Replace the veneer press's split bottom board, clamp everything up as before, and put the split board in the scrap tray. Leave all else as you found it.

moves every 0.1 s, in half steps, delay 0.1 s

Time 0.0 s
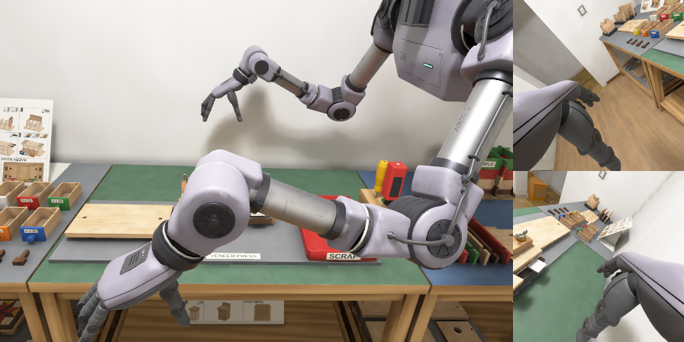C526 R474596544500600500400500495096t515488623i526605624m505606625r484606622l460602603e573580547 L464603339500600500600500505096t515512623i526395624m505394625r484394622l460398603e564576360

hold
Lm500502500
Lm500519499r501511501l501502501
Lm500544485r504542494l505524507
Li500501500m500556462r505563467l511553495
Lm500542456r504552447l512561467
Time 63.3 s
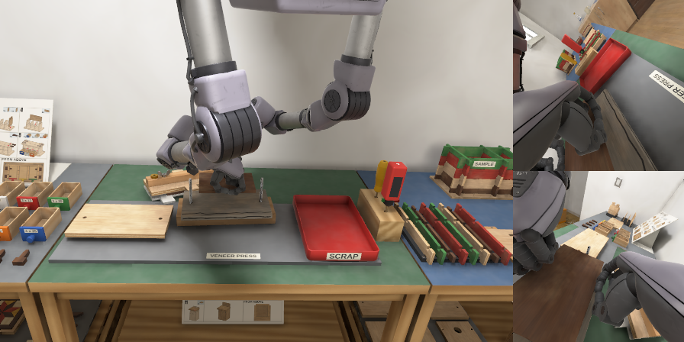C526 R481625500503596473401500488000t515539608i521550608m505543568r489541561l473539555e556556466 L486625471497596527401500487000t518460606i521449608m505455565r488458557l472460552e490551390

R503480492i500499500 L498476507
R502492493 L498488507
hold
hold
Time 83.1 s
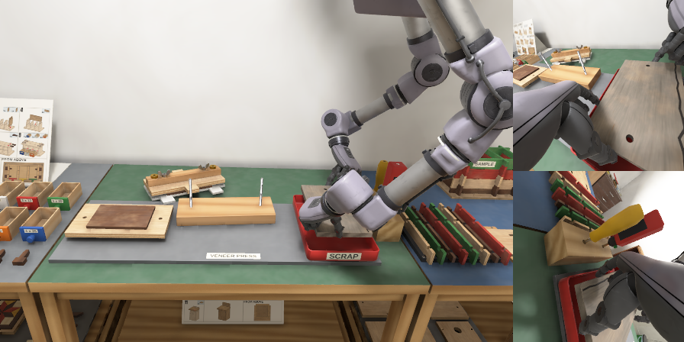C526 R573638501472593476564500423056t515498625i525592626m505545563r488543556l472540551e627543521 L550639450529592525576493436056t515502624i525407627m505455563r488457556l472460551e600534399

R499510492511500500500i501493501 L503532503511500500500i498507501
R499508492511500502500i501492501 L501530504511500500500i498508501
R499508492510500503500t497514501i501492501 L501526504511500500500i498507501
R499508492509500501500i501492501 L501522504508500499500i498507501
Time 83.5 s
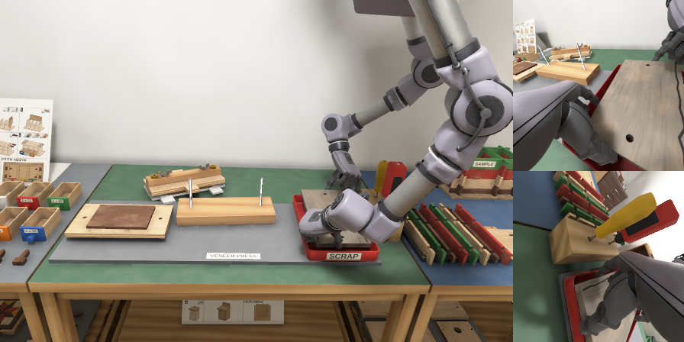C526 R573641501472595483564506424056t515498625i525593626m505545563r488543556l472540551e627543518 L551646450529590532577498436056t515502624i525406627m505455563r488457556l472460551e595539401

Ri501492501 L501512504i498507501
Ri501492501 L500504506502500499500i498507501
Ri501492501 L502502506i498507501
Ri501492501 Li498507501
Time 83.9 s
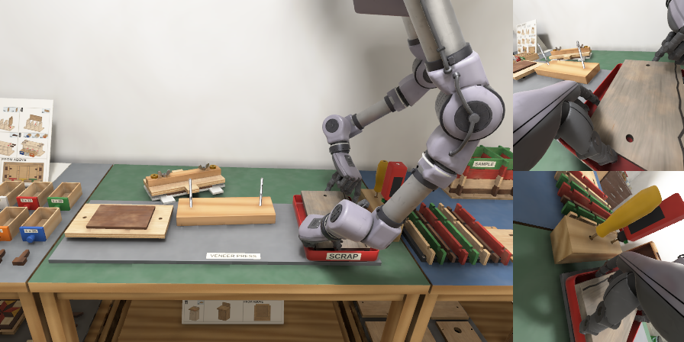C526 R573642501472595487565509424055t515498625i525593627m505545563r488543556l472540551e627543517 L551649450528589535577501436056t515502624i525406627m505455563r488458555l472460551e592541402

Rt498510501i501494501 Lt504490501i498506500
Rt499503500i500498500 Lt501497500i499502500
Rt499500500i500499500 Lt500501500i500499500
Rt500501500i500499500
Rt500501500 Lt501501500i500499500
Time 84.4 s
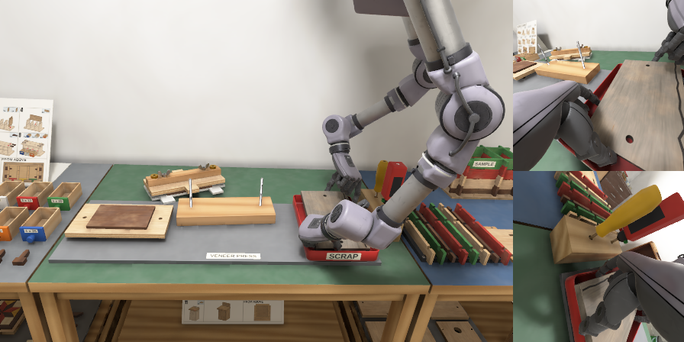C526 R573642500472595487565509424057t515496624i525593626m505545563r488543556l472540551e627543517 L551649450528589535577501436059t513504624i525405627m505455563r488458555l472460551e593541402

Li500499500
Ri500499500 Lt502501501i500498500
Rt499503501 Li500498500
hold
Rt499504501 Lt503499500i500501500
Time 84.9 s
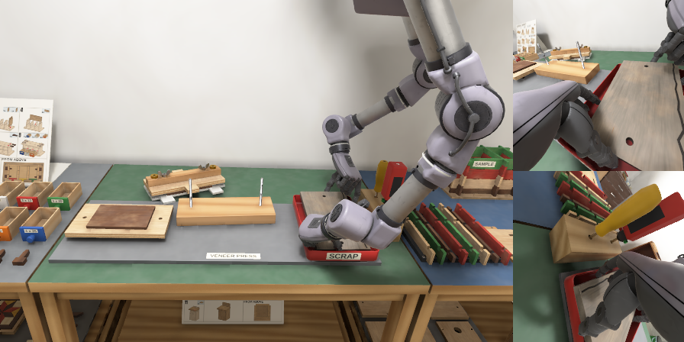C526 R573642500472595487565509424058t515496624i525593626m505545563r488543556l472540551e627543516 L551649450528589535577501436064t513507624i525402627m505455563r488457555l472460551e592541402

L501500502t503498500
Rt500504500 L501490502i500502501
Rt500505500 L499476503t503497501
R502500495 L499460503i500502500
R502500489 L500452500t500500501i500501500m500501502r500501501l500501501
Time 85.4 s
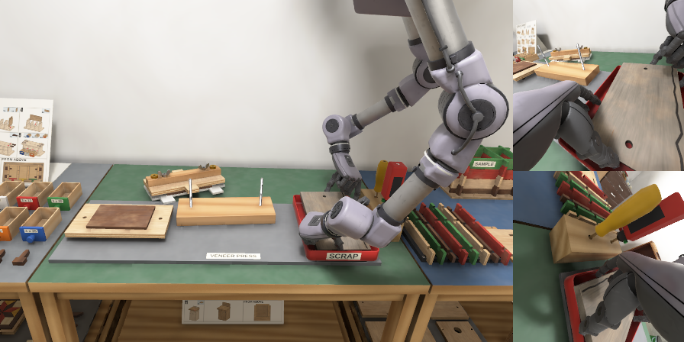C526 R573642500472595487564509424057t515497624i525593626m505545563r488543556l472540551e627543516 L551647451529589535576501436063t515507624i525403627m505455563r488457555l472460551e594540401

R501500485t500501500 L502456499t499503500i500497499m500501506r500501505l500501504
R501498487t500497500i500501500m500499505r500498504l500498504 L500466500i501496499m500502507r500501505l500501504
R501486491t500496500i500503500m500500506r500499505l500499504 L500480500i500496499m500501507r500501505l500501505
R500476496i500503499m500500506r500499505l500499504 L500494500i500497499m500500506r500501505l500501504
